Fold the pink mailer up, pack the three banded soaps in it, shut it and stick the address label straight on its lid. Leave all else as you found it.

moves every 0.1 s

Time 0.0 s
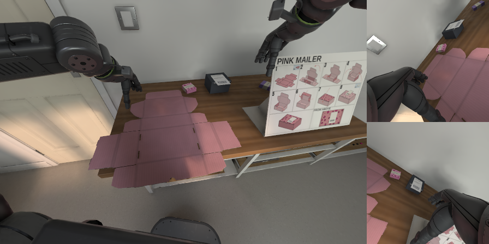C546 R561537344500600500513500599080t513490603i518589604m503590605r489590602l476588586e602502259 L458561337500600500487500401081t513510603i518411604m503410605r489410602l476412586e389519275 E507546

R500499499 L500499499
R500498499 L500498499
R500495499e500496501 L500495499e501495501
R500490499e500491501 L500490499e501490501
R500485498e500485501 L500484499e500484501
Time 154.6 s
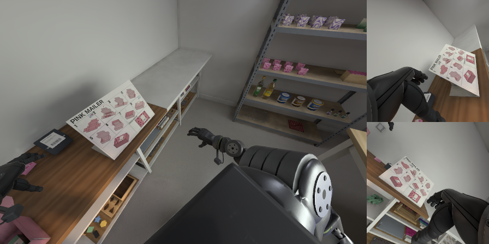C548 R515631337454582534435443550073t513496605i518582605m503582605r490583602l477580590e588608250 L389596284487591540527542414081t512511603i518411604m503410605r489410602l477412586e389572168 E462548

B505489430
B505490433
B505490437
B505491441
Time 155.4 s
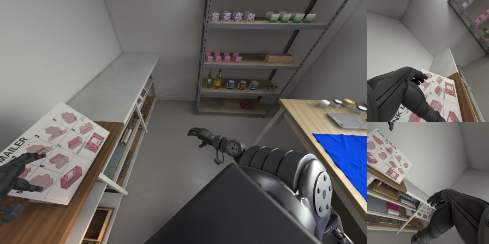C548 R515631337454582535435443550073t513496605i518582605m503582605r490583602l477580590e588608249 L389596284487591540527542414081t512511603i518411604m503410605r489410602l477412586e388572170 E462548

B503495465
B503495470
B502496476
B501497482
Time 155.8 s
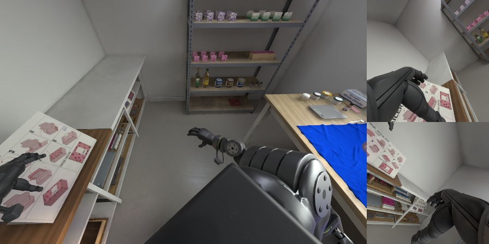C548 R515631337454582534435443550073t513496605i518582605m503582605r490583602l477580590e589608248 L389596284487591540527542414081t512511603i518411604m503410605r489410602l477412586e388572172 E462548

B501498487
B501499493
B502501496
B507503493
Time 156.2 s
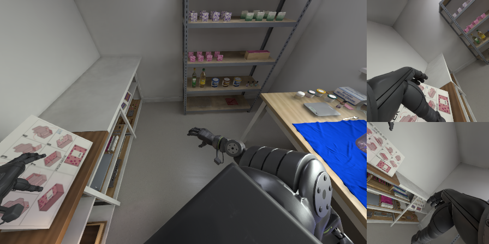C548 R515631337454582535435443550073t513496605i518582605m503582605r490583602l477580590e588608249 L389596284487591540527542414081t512511603i518411604m503410605r489410602l477412586e387572172 E462548

B516506485
B526509477
B535511469
B543514462
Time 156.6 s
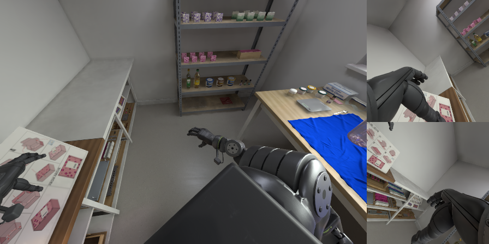C548 R515631338454582535435442549073t513496605i518582605m503582605r490583602l477580590e587609250 L388596285487590541527543414081t512511603i518411604m503410605r489410602l477412586e386572174 E462548

B549516456
B554517451
B557517448
B560518447
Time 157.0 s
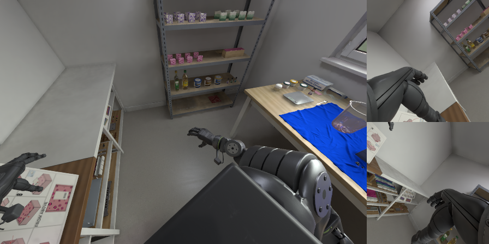C548 R515631338454582535435443550073t513496605i518582605m503582605r490583602l477580590e591608249 L389596284487590541527543414081t512511603i518411604m503410605r489410602l477412586e392572169 E462548

B560519446
B559518446
B557517449
B553517453
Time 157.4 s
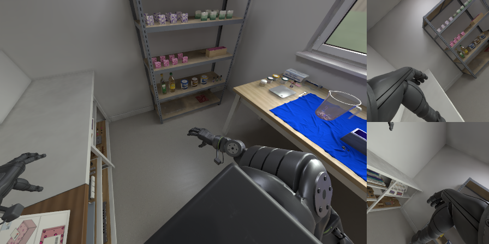C548 R516631337455582535435443550073t513496605i518582605m503582605r490583602l477580590e592608248 L389596284487591540527542414081t512511603i518411604m503410605r489410602l477412586e392572169 E462548

B547515457
B541513463
B533511470
B524508478
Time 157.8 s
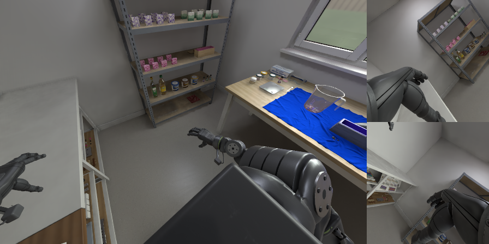C548 R516631337455582534435443550073t513496605i518582605m503582605r490583602l477580590e590608247 L389596284487591540527542414081t512511603i518411604m503410605r489410602l477412586e389572171 E462548

B515505486
hold
hold
hold
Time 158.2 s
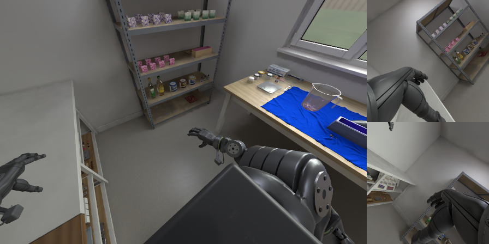C548 R516631337454582535435443550073t513496605i518582605m503582605r490583602l477580590e589608248 L389596284487591540527543414081t512511603i518411604m503410605r489410602l477412586e388572172 E462548

hold
hold
hold
hold
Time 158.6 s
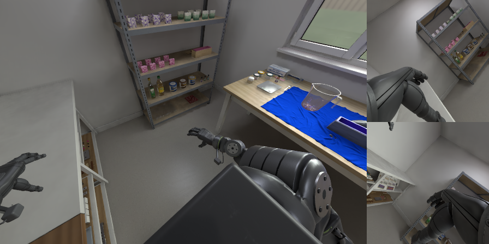C548 R515631337454582534435443550073t513496605i518582605m503582605r490583602l477580590e589608248 L389596284487591540527542414081t512511603i518411604m503410605r489410602l477412586e388572172 E462548

hold
hold
hold
hold
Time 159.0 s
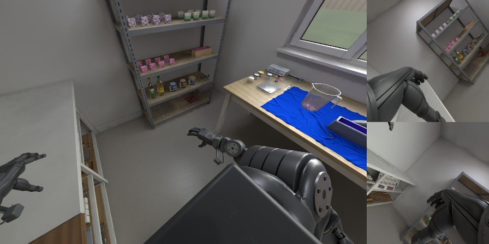C548 R515631337454582535435443550073t513496605i518582605m503582605r490583602l477580590e589608249 L389596284487591540527542414081t512511603i518411604m503410605r489410602l477412586e387572172 E462548

E503499
E517499
E541499
E571499
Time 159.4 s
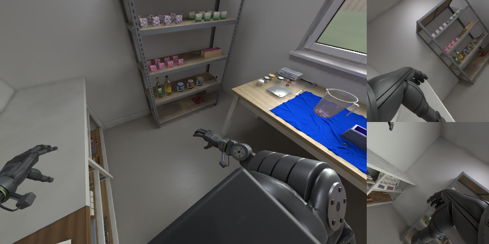C548 R522631336457582537438443554073t513496605i518582605m503582605r490583602l477580590e590608243 L393596291490591541522542412081t512511603i518411604m503410605r489410602l477412586e384572180 E466548

E600498
E626498
E646498
E658497
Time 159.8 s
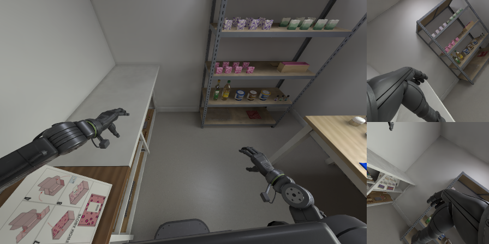C547 R578631306485582555478443579073t513496605i518582605m503582605r490583602l477580590e582609191 L445596341514591540469542415081t512511603i518411604m503410605r489410602l477412586e376572253 E500547

E663497
E660497
E649497
E631498
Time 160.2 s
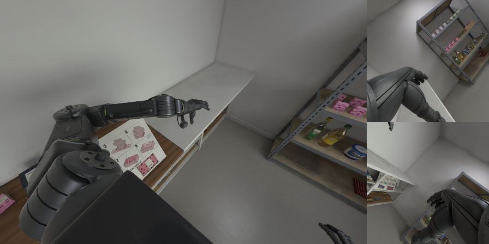C546 R609632239523582552534443575073t513496605i518582605m503582605r490583602l477580590e539609147 L529597350536591522422542454081t512511603i518411604m503410605r489410602l477412586e420573326 E539546

E606498
E577499
E545499
hold
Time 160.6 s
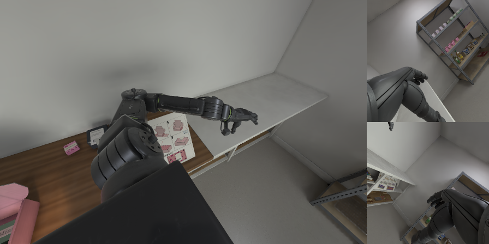C546 R606632203539582542556443560073t513496605i518582605m503582605r490583602l477580590e511609139 L566597335541591509411542482081t512511603i518411604m503410605r489410602l477412586e455573347 E558546

hold
hold
hold
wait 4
L482494514
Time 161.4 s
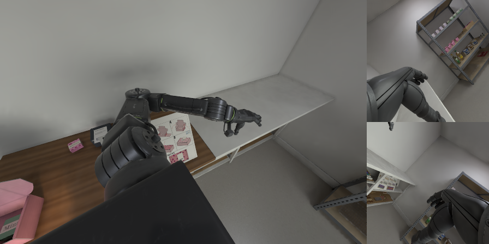C546 R606632202540582541557443559073t513496605i518582605m503582605r490583602l477580590e509609139 L568597334542591508411542483081t512511603i518411604m503410605r489410602l477412586e457573348 E559546

L465488529500499500500
L452483538
L448481539
L448482540500499501500
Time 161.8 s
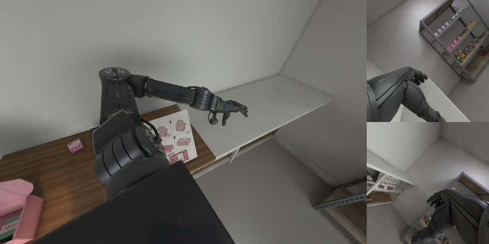C546 R606632202540582541557443559073t513496605i518582605m503582605r490583602l477580590e509609139 L556593343542590509411543482081t512511603i518411604m503410605r489410602l477412586e442548344 E559546

L450483540499499501500
L450483541
L450482541499499501500
L449482542500498501500
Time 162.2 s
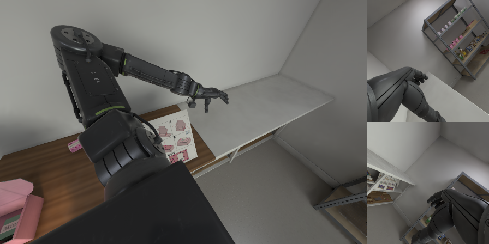C546 R606632202540582541557443559073t513496605i518582605m503582605r490583602l477580590e509609139 L536586360541591508411542481081t512511603i518411604m503410605r489410602l477412586e435522333 E559546

L450482541
L450482541
L450483541500499501500
L450484542
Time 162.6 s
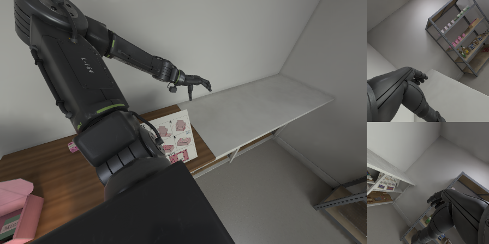C546 R606632202540582541557443559073t513496605i518582605m503582605r490583602l477580590e510609139 L518579375541591509411542480081t512511603i518411604m503410605r489410602l477412586e437508325 E559546

L450484542499499501500
L449484542
L449485541500498501500e507500506
L448488540500497501500e506505509
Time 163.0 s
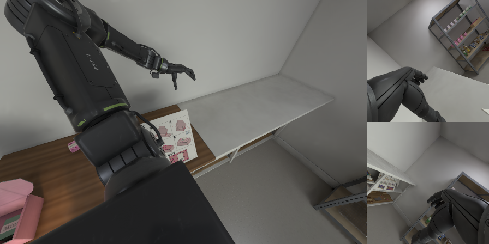C546 R606632202540582541557443559073t513496605i518582605m503582605r490583602l477580590e510609139 L500573390540591509411541479081t512511603i518411604m503410605r489410602l477412586e440506324 E559546

L448494538499495502500
L449510531498491504500
L452527523496487505500
L457543513495483507500
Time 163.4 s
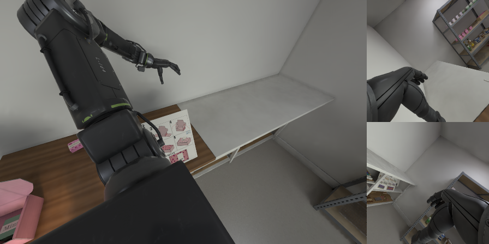C546 R606631202540582541557443559073t513496605i518582605m503582605r490583602l477580590e510609139 L482575402537593510413538470081t512511603i518411604m503410605r489410602l477412586e440509328 E559546

L463553504495481508500
L467558499494480509500
L469560496494480509500
L470561496494480509500
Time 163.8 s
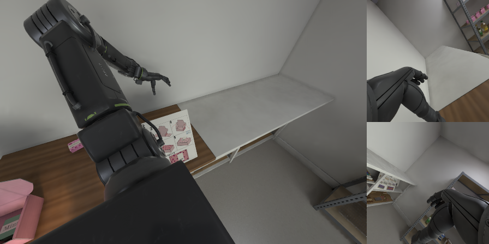C546 R606631202540582541557443559073t513496605i518582605m503582605r490583602l477580590e510609139 L469594403526596510419527448081t512511603i518411604m503410605r489410602l477412586e437514330 E559546

L471562495494480509500
L471562495494480509500
L470562495494480509500
L470561495494480509500
